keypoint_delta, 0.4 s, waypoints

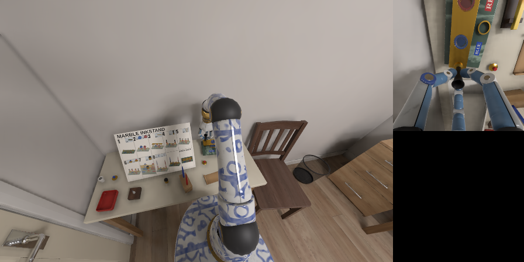R 63 659 609, -1 100 1, -29 1 -96, 11, tips 0 -13 147, 11 6 146, -13 8 147. Base. Camera 1598, 0 70 71, 100 0 0

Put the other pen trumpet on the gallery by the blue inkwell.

R502511499495500491501500511t499507497i496497498m508493495 B500500500
